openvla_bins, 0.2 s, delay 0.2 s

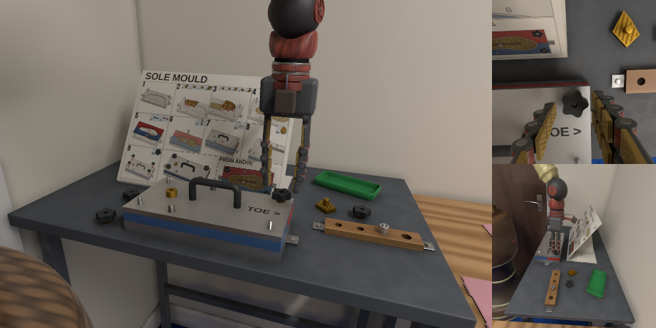R 68 23 562, -3 93 36, 96 13 -25, 44. Camera 320, 3 -94 -35

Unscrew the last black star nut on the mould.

128 134 130 127 128 128 44
